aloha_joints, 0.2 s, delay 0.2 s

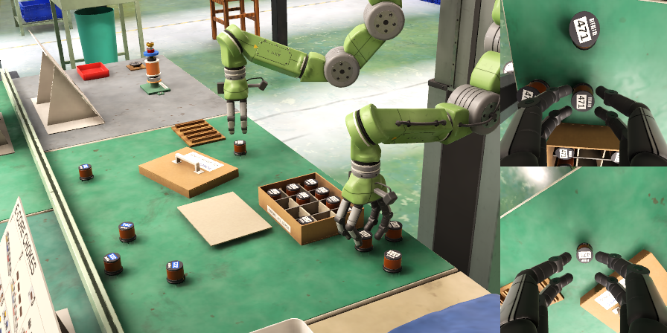R joints 38 -4 32 84 121 146 27, 391 -443 91, 0 0 -100, 56 83 0, 35, tips 19 -25 146, 18 25 146, -18 25 147, -18 -25 146. L joints -5 -10 37 76 134 128 -46, 465 164 41, 0 0 -100, 100 -9 0, 35, tips 18 25 147, 18 -26 147, -18 -26 147, -18 26 146. Torso joints 777. Base. Camera 1313 1032 779, -49 -76 -43, -83 56 -5
[-0.085, -0.173, 0.639, 1.319, 2.345, 2.234, -0.802, 0.28, 0.018, 0.025, 0.147, 0.018, -0.026, 0.147, -0.018, -0.026, 0.147, -0.018, 0.026, 0.146, 0.669, -0.076, 0.564, 1.462, 2.120, 2.547, 0.479, 0.27, 0.019, -0.025, 0.146, 0.018, 0.025, 0.146, -0.018, 0.025, 0.147, -0.018, -0.025, 0.146, 0.777, 0.000, 0.000, 0.000]

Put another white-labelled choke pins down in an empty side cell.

[-0.083, -0.176, 0.644, 1.321, 2.342, 2.239, -0.807, 0.07, 0.018, 0.011, 0.147, 0.018, -0.012, 0.147, -0.018, -0.013, 0.147, -0.018, 0.015, 0.146, 0.669, -0.076, 0.564, 1.462, 2.120, 2.547, 0.479, 0.27, 0.019, -0.025, 0.146, 0.018, 0.026, 0.146, -0.018, 0.026, 0.147, -0.018, -0.026, 0.146, 0.777, 0.000, 0.000, 0.000]
